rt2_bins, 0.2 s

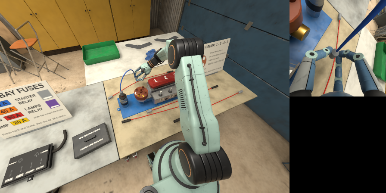R 614 50 134, 10 72 -69, 97 7 22, 12, tips 0 -24 148, 5 7 144, -6 7 144. Base. Head -20 55. Camera 38 185 697, 54 -20 -82, -34 -94 0

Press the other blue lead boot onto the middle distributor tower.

0 106 126 154 138 136 108 255 128 128 128 128 128 128 128 128 128 128 128 128 128 128
